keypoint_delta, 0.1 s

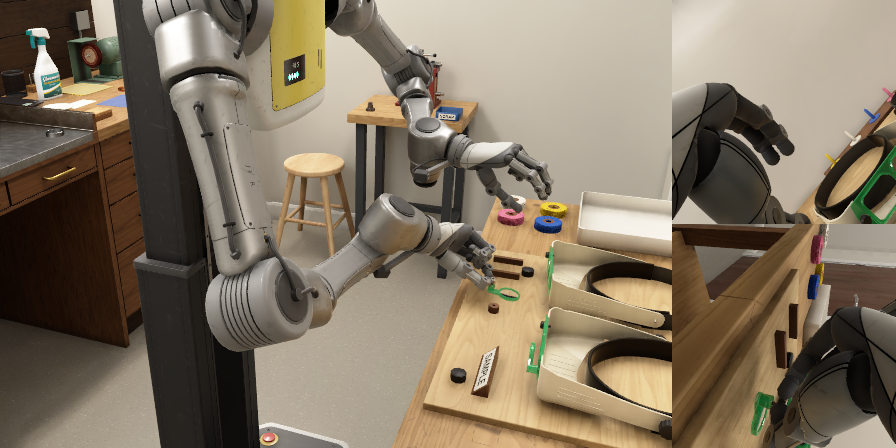R 270 563 1030, 76 58 -29, 35 0 94, 0, tips 18 40 123, 19 62 124, 7 47 74, -11 44 66. L 355 457 1147, 65 71 -29, -49 68 56, 53, tips 13 -16 134, 25 -85 135, 7 -86 135, -11 -44 71. Base. Camera 1466, 0 40 91, 100 0 0

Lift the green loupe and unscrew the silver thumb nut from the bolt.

R500477500500500499500500499t500503499i500496498m500500500r500500500 L500500500498503503502497498t500500500i500500500r500500500 B500500500
